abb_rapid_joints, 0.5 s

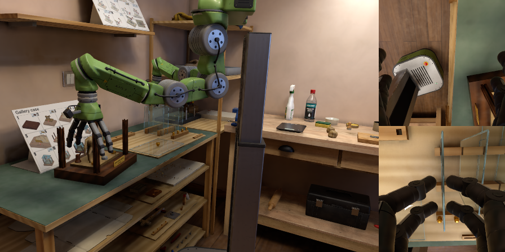R joints 45 0 79 26 141 121 -153, 446 -545 1033, 11 -5 -99, -38 -92 0, 10, tips 18 -14 147, 18 13 146, -18 13 147, -18 -13 147. L joints 35 -9 77 45 120 148 -119, 439 449 1046, 0 0 -100, 92 -39 0, 126, tips 18 74 147, 18 -74 147, -18 -74 147, -18 74 147. Torso joints 823. Base. Camera 20 1378 1356, 10 -97 -23, -99 -11 4
T_ROB_R: MoveAbsJ [44.9,-0.4,79.1,25.7,141.0,121.3,-153.4], vmax, fine, tool0;
T_ROB_R: g_MoveTo 10.4;
T_ROB_R: Set_thumb [18.2,-13.6,146.5];
T_ROB_R: Set_index [18.4,12.8,146.3];
T_ROB_R: Set_middle [-18.4,12.9,146.8];
T_ROB_R: Set_ring [-18.4,-13.5,146.6];
T_ROB_L: MoveAbsJ [35.1,-9.3,77.4,44.6,119.6,148.3,-118.8], vmax, fine, tool0;
T_ROB_L: g_MoveTo 126.1;
T_ROB_L: Set_thumb [18.4,74.0,146.6];
T_ROB_L: Set_index [18.4,-74.1,146.5];
T_ROB_L: Set_middle [-18.4,-74.1,146.5];
T_ROB_L: Set_ring [-18.4,74.1,146.5];
Set_torso [822.6];
Set_base [0.0,0.0,0.0];

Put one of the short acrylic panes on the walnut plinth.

T_ROB_R: MoveAbsJ [45.6,-0.6,73.9,27.4,145.1,115.8,-151.1], vmax, fine, tool0;
T_ROB_R: Set_thumb [18.2,-13.9,146.0];
T_ROB_R: Set_index [18.4,13.1,146.4];
T_ROB_R: Set_middle [-18.4,14.0,146.1];
T_ROB_R: Set_ring [-18.4,-13.9,146.0];
Set_base [0.1,0.0,0.0];
